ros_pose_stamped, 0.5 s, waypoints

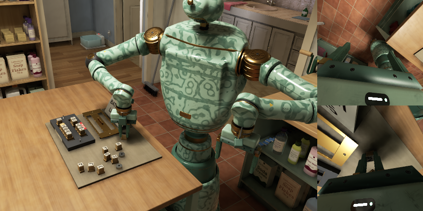R 341 -205 37, -1 0 -100, -52 85 0, 20. L 396 322 182, 0 0 -100, 0 -100 0, 110. Base. Camera 1166 506 799, -73 -47 -49, -56 83 4
right_pose: {position: {x: 0.3411, y: -0.2050, z: 0.0371}, orientation: {x: 0.272, y: -0.962, z: 0.001, w: 0.003}}
right_gripper: {position: 0.0200}
left_pose: {position: {x: 0.3955, y: 0.3221, z: 0.1820}, orientation: {x: -1.000, y: 0.000, z: 0.000, w: 0.000}}
left_gripper: {position: 0.1100}
base: {forward: 0.0000, left: 0.0000, turn_left: 0.000}

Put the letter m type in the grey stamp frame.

right_pose: {position: {x: 0.3406, y: -0.2052, z: 0.0652}, orientation: {x: 0.273, y: -0.962, z: 0.001, w: 0.000}}
right_gripper: {position: 0.0087}
left_pose: {position: {x: 0.3953, y: 0.3214, z: 0.1817}, orientation: {x: -1.000, y: 0.000, z: 0.000, w: 0.001}}
base: {forward: 0.0003, left: -0.0002, turn_left: 0.001}
